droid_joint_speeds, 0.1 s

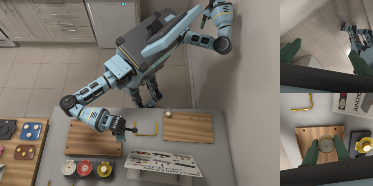R joints 99 101 -71 127 -81 99 -28, 285 -472 232, 0 0 -100, 82 -57 0, 35. L joints 118 4 49 130 53 110 34, 130 477 375, -1 0 -100, 0 -100 0, 110. Torso joints 481. Base. Camera 591 -582 1378, -34 30 -89, 69 73 -2

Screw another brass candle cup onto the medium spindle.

[-0.10, 0.42, -0.02, -0.48, -0.03, -0.09, -1.32, 0.73, 0.01, 0.00, -0.01, 0.00, -0.01, 0.00, -0.01, 0.00, 0.000, 0.000, 0.000, 0.00]
